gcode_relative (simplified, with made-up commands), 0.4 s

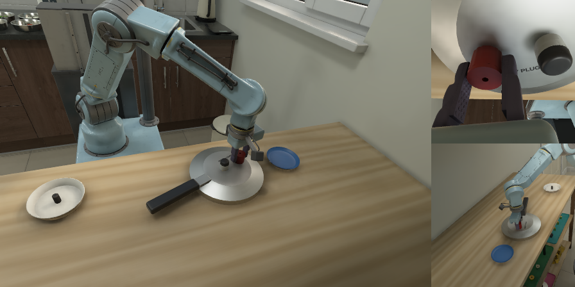R 442 368 55, 0 0 -100, 25 -97 0, 32. Camera 880 90 509, -70 34 -63, 35 93 10

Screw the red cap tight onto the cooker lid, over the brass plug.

G91 G1 X-2.1 Y-0.6 Z-1.0 A0.0 B0.0 C-7.8 S0.8
